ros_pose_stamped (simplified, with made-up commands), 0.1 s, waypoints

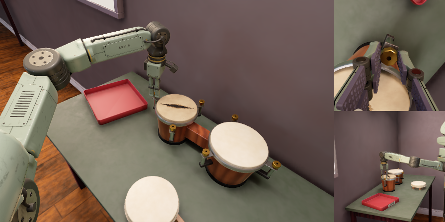R 799 -209 183, 0 0 -100, 99 -17 0, 23. Base. Camera 122 -303 697, 74 4 -68, 12 -99 7
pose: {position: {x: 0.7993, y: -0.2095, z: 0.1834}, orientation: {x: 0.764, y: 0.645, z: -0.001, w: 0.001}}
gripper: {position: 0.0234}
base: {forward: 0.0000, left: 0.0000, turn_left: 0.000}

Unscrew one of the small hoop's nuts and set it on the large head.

pose: {position: {x: 0.7975, y: -0.2120, z: 0.2020}, orientation: {x: 0.769, y: 0.640, z: -0.003, w: 0.002}}
gripper: {position: 0.0179}
base: {forward: -0.0001, left: 0.0000, turn_left: 0.000}
